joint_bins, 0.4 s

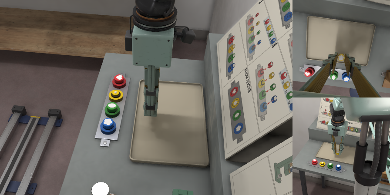R joints -36 51 90 -1 39 36, 731 511 74, 1 0 -100, 1 -100 0, 28. Torso joints 146. Camera 756 -47 635, -5 72 -70, 99 10 3

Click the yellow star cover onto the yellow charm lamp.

109 124 140 128 120 148 2 128
